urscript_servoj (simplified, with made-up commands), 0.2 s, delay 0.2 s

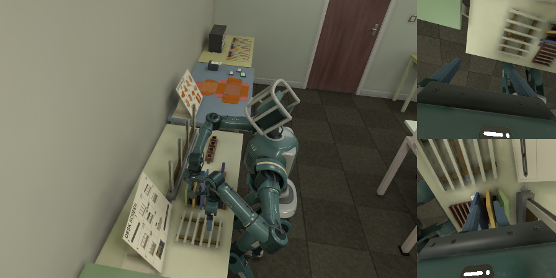R joints 93 -4 -100 81 -86 80 -5, 403 106 180, 0 0 -100, 100 0 0, 32. L joints 107 98 -77 125 106 -115 30, 269 419 353, 0 0 -100, 0 -100 0, 110. Torso joints 375. Base. Camera 202 1237 1342, 10 -81 -58, -99 -16 5
right: servoj([1.6144, -0.0747, -1.7526, 1.4199, -1.4994, 1.3976, -0.0838])
right: rq_move(181)
left: servoj([1.8683, 1.7047, -1.3494, 2.1760, 1.8496, -2.0139, 0.5317])
left: rq_move(0)
set_torso([0.375])
set_base([0.000, 0.000, 0.0000])

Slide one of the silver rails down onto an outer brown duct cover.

right: rq_move(179)
set_base([0.000, 0.060, -0.0007])
